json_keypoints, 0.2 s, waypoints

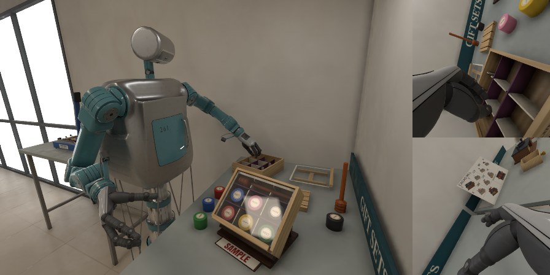R 348 -387 208, 90 41 -16, 35 -90 -27, 96, tips 15 -12 123, 21 106 124, 4 106 125. L 362 401 92, 25 37 -89, -90 44 -7, 12, tips 15 -34 124, 20 -60 126, 4 -60 125. Base. Camera 694 -676 499, -49 83 -26, 87 50 -5
{"right": {"points": [240.5, -436.1, 227.7, 327.8, -335.5, 223.4, 368.9, -439.4, 192.4], "thumb": [15.0, -12.0, 123.1], "index": [21.2, 105.6, 124.3], "middle": [4.0, 106.3, 125.3]}, "left": {"points": [331.9, 356.7, 199.6, 348.2, 408.0, 91.2, 376.6, 394.1, 93.5], "thumb": [15.0, -33.7, 123.9], "index": [20.3, -60.5, 125.7], "middle": [3.7, -60.4, 125.1]}, "base": [0.0, 0.0, 0.000]}

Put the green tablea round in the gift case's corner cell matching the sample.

{"right": {"points": [240.7, -436.1, 227.5, 328.0, -335.5, 223.2, 369.1, -439.5, 192.2]}, "left": {"points": [332.5, 321.5, 211.5, 346.6, 368.1, 100.6, 374.6, 352.9, 102.4], "thumb": [15.0, -33.8, 123.9], "index": [20.0, -60.3, 125.7], "middle": [2.9, -60.6, 125.0]}}
